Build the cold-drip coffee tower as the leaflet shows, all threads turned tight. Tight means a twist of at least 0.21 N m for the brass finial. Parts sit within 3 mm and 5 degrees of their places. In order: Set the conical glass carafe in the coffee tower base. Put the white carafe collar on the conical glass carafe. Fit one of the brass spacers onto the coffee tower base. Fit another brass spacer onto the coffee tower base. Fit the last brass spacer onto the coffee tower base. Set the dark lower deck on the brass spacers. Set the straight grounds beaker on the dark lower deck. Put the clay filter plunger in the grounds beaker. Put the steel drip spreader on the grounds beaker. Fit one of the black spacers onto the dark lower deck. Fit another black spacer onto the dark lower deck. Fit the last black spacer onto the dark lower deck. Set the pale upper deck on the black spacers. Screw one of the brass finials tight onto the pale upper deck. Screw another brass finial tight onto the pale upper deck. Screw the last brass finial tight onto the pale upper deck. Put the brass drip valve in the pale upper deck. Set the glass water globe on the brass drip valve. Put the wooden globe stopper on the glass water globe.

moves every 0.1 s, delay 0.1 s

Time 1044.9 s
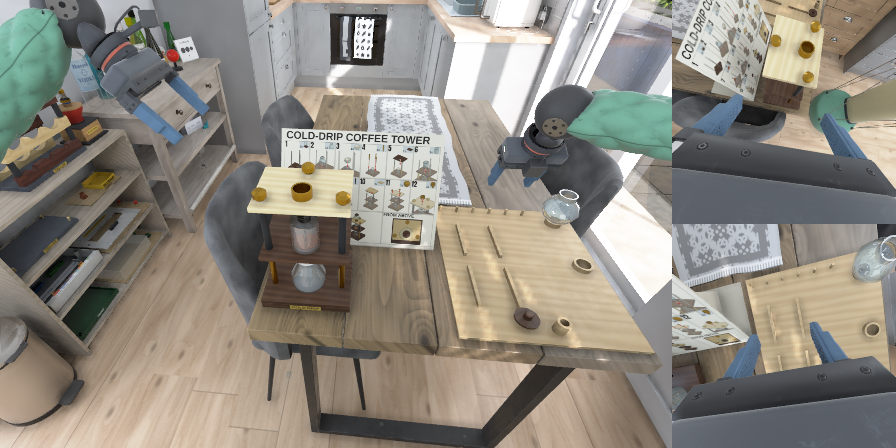C542 R601610409503592540600500492070e682546293 L436567391564577495492500400110e337592307

R551512513503500500500e507510485
R552510514503500500500e505506488
R552509513503501499500
R551509513503501499500
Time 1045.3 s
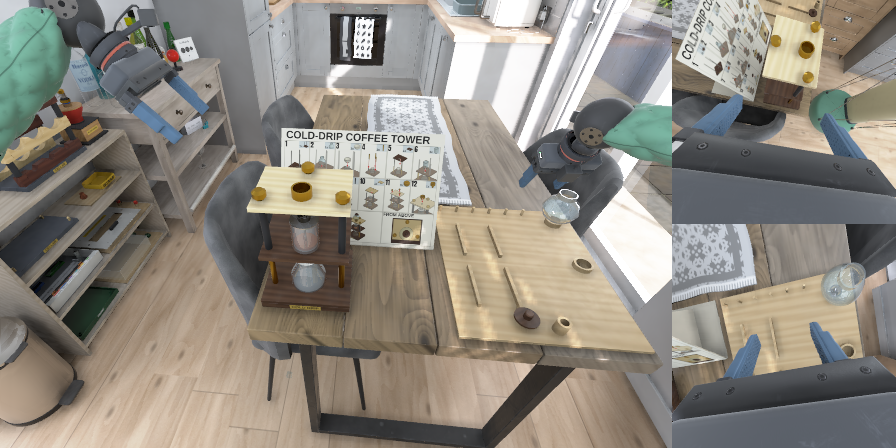C542 R624616416503590544600500493070e686549284 L436567391564577495492500400110e337591307

R552510513503500499500
R551510513504500500500
R550512514504500500500
R544513515503500499500
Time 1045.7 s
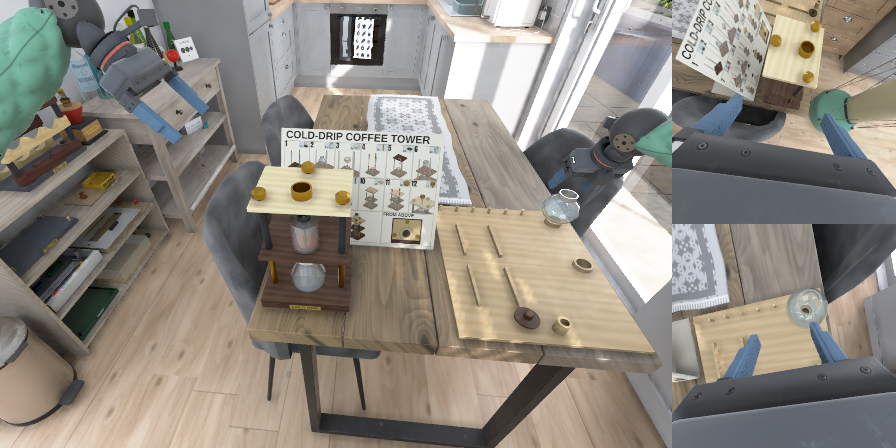C542 R649622423503587549600501492070e689553277 L436567391564577495492500400110e337591307

R529514513
R513511509e494497516
R503506504
hold
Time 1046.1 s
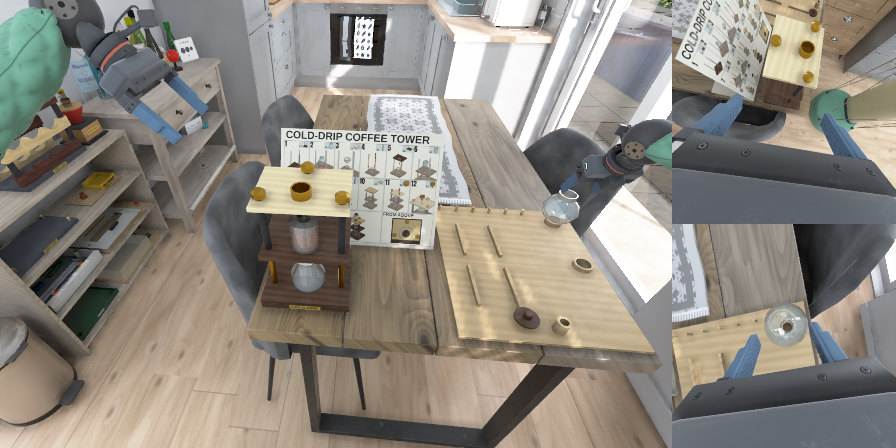C542 R657628427504587549600500492070e688554279 L435567391564577495492500400110e337591307

hold
hold
hold
hold
hold
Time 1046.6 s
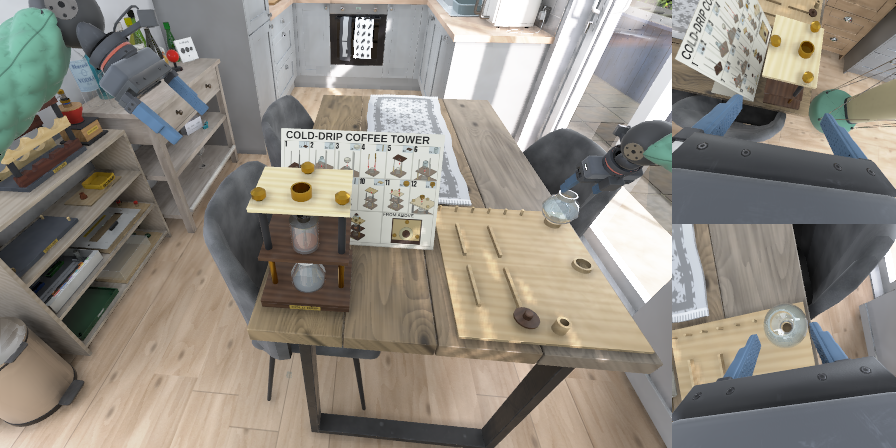C542 R657628427504587550600500492070e688553280 L436567391564577495492500400110e337591307

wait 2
R498497499
R497497499
R497497499
hold
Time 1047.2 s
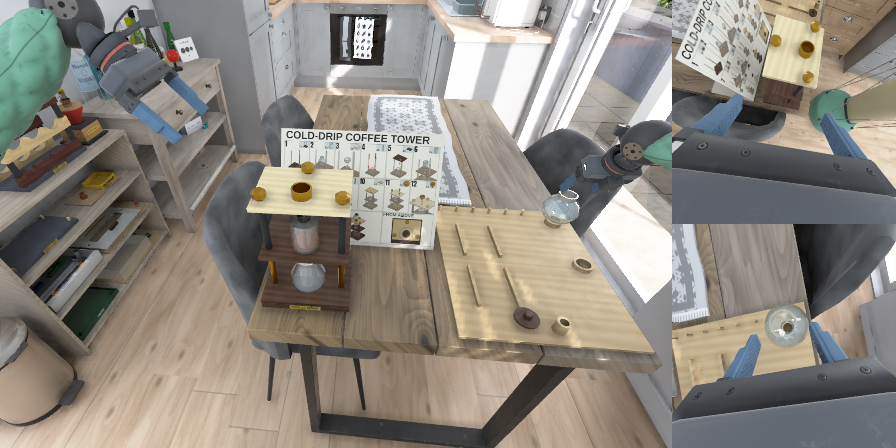C542 R657628427504587550600500492070e688553280 L436567391564577495492500400110e337591307

hold
hold
R499500500
R499503502
R499508505
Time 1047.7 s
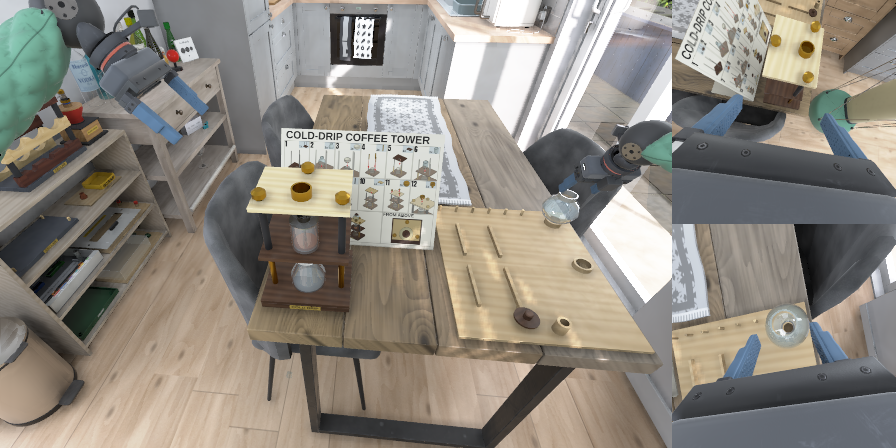C542 R657628428504587550600500492070e688553280 L436567391564577495492500400110e337591307

R500513508
R500515509
R499514508
R499509505
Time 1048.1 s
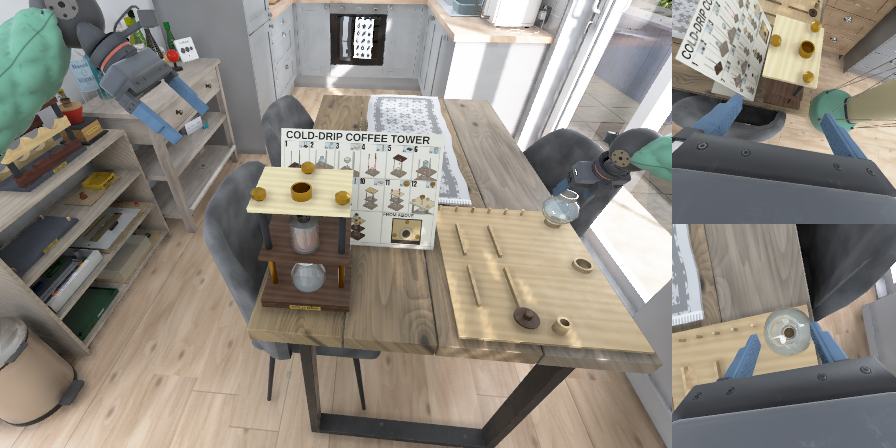C542 R657635432504587550600500492070e686554284 L436567391564577495492500400110e337591307

R499505502
hold
hold
R499498499500500500468
hold
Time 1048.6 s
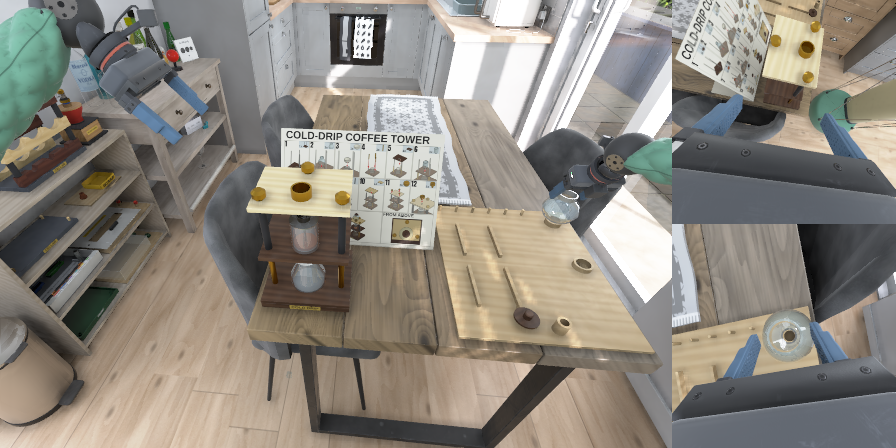C542 R657637433504587550600500492070e685554287 L436567391564577495492500400110e337591307

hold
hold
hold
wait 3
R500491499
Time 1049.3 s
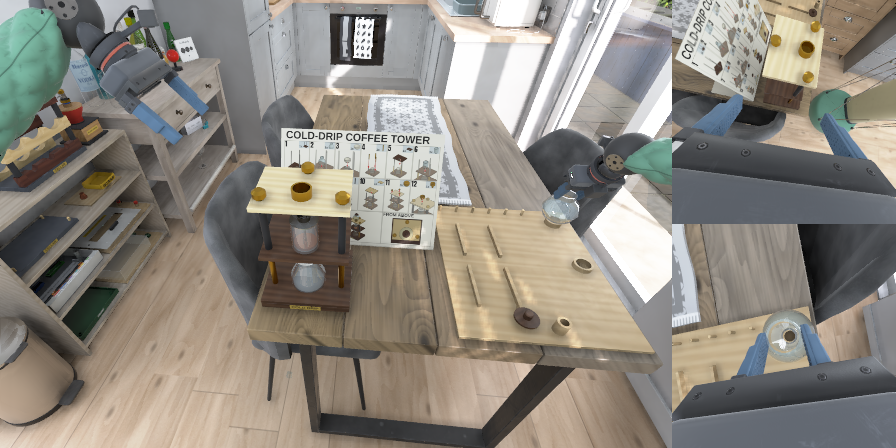C542 R657637433504587550600500492046e685554287 L436567391564577495492500400110e337591307

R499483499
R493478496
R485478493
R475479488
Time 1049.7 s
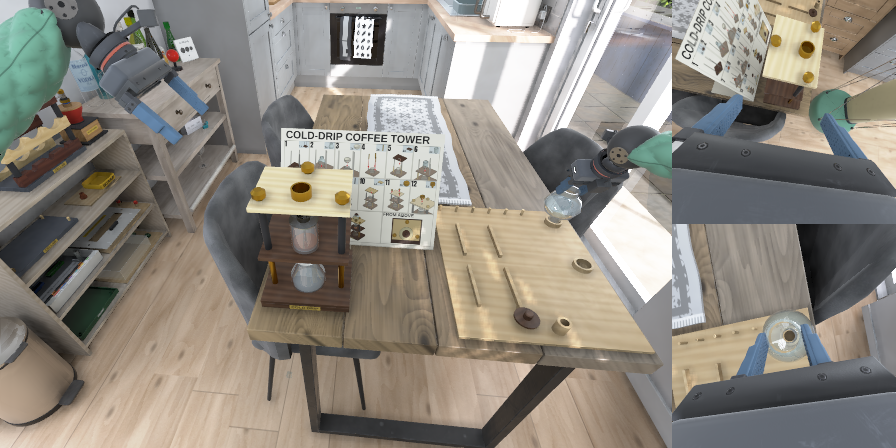C542 R656632432504587549600500492046e686554285 L435567391564577495492500400110e337591307

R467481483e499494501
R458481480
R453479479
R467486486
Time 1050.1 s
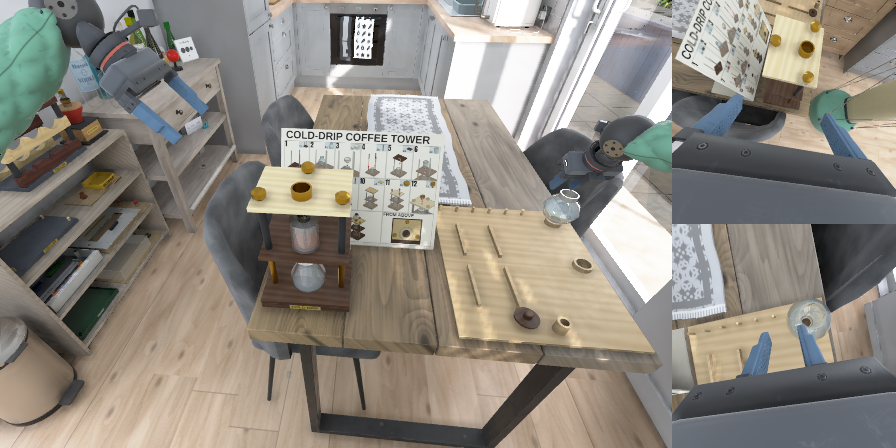C542 R643624426504587550600500492038e687552283 L436567391564577495492500400110e337591307

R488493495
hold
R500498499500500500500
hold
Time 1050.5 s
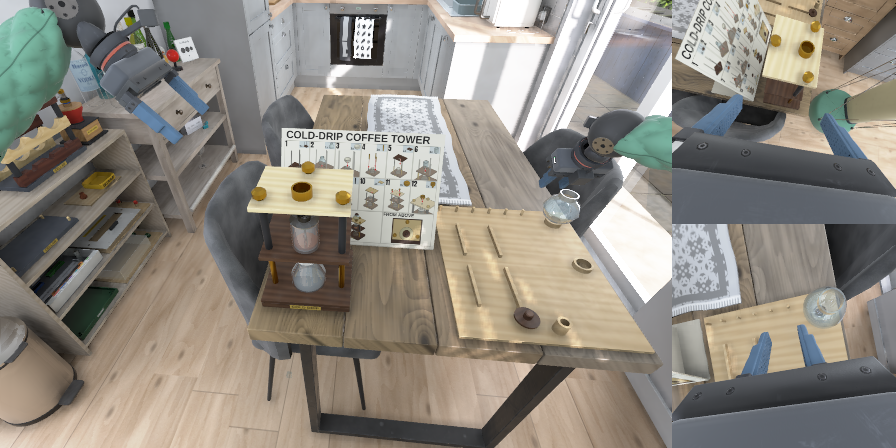C542 R635621423504587550600500492038e687552282 L436567391564577495492500400110e337591307

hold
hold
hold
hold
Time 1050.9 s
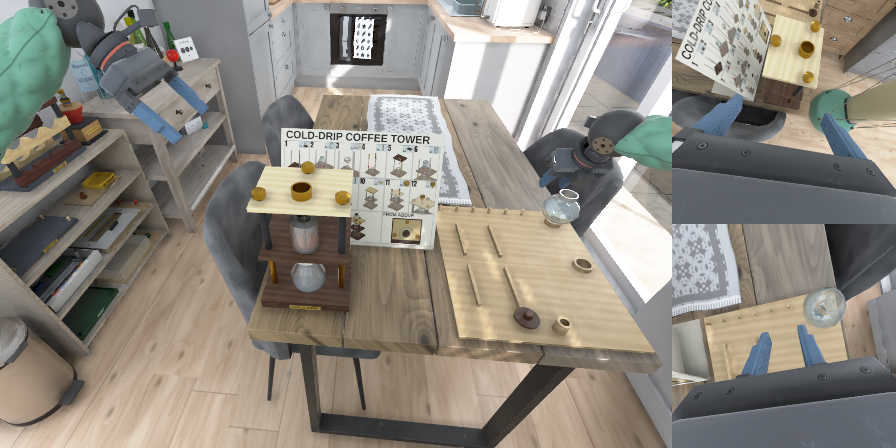C542 R635621423504587550600500492038e687552282 L436567391564577495492500400110e337591307

R499499499
hold
R501496499500500500532
R505491501
R514491504
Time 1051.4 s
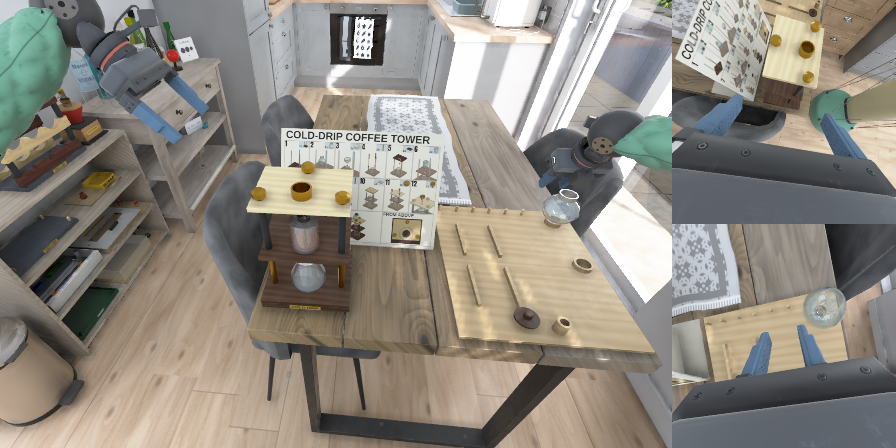C542 R635620423504587549600500492047e687552282 L436567391564577495492500400110e337591307

R528497507
R540505507
R544513503
R537517501
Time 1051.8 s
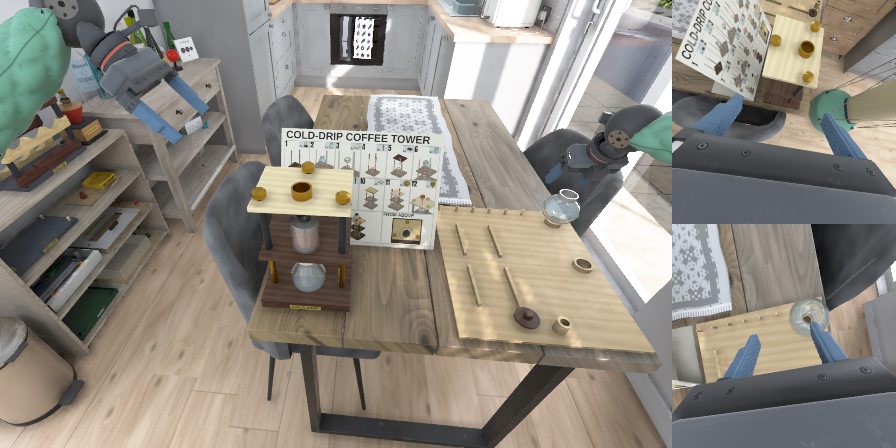C542 R649621426504587549600500492070e688553279 L436567391564577495492500400110e337591307

R521515502
R508510504
R501503502
hold
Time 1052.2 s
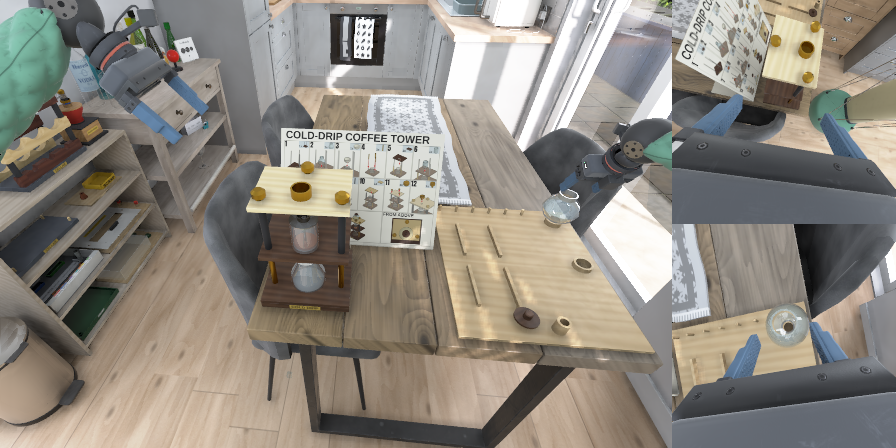C542 R657627428504587549600500492070e688554280 L435567391564577495492500400110e337591307

hold
hold
hold
hold
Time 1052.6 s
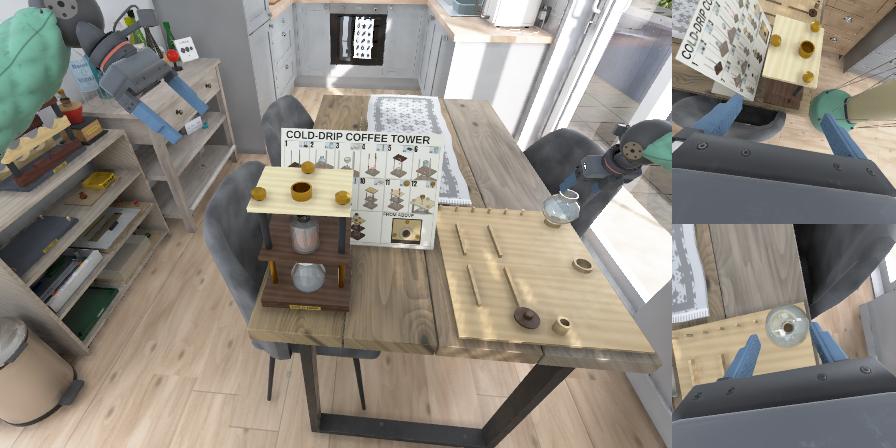C542 R657628428504587550600500492070e688554280 L436567391564577495492500400110e337591307

hold
R499500501
R499503502e495497512
R500509504501500500500e495498514
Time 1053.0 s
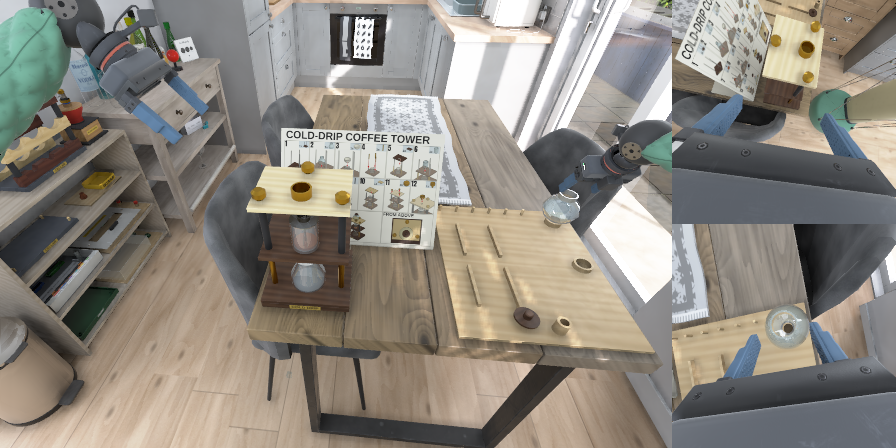C542 R657629428504587549600500492070e687554281 L436567391564577495492500400110e337591307

R500511507e494500517
R500514508e493502519
R499513508e492500520
R500510506
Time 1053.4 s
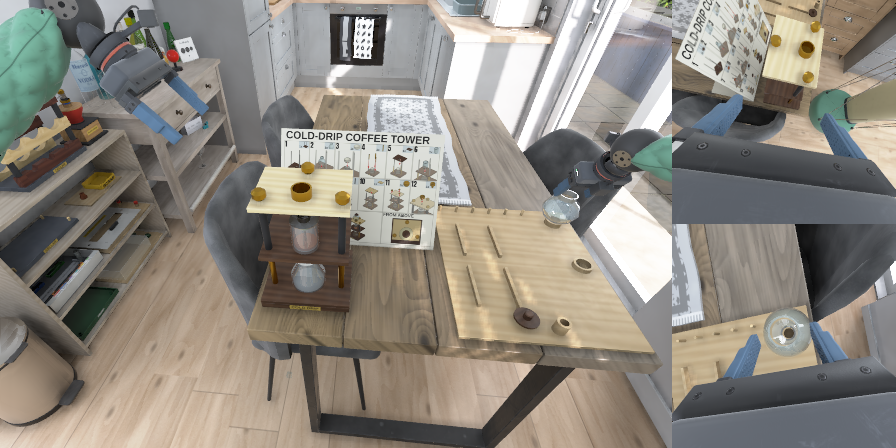C542 R657635432504586550600500492070e686554284 L436567391564577495492500400110e337591307

R499504503
R499501500
hold
hold
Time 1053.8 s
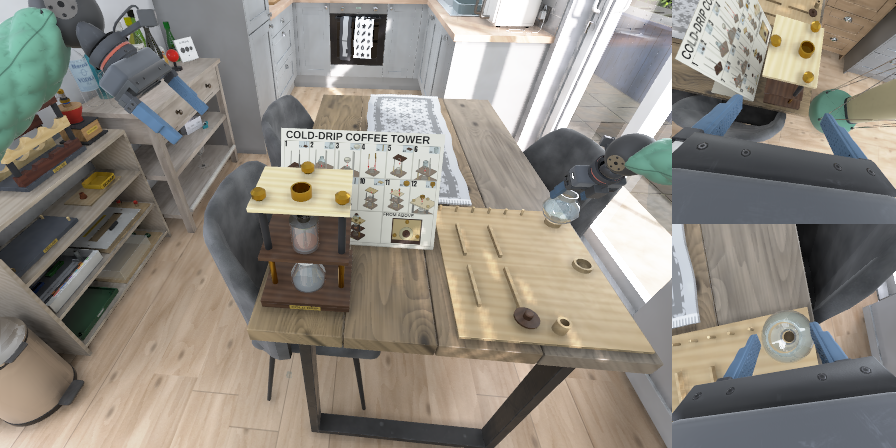C542 R657637433504586550600500492070e685554286 L436567391564577495492500400110e337591307

R499498499500500500466
hold
hold
hold
hold
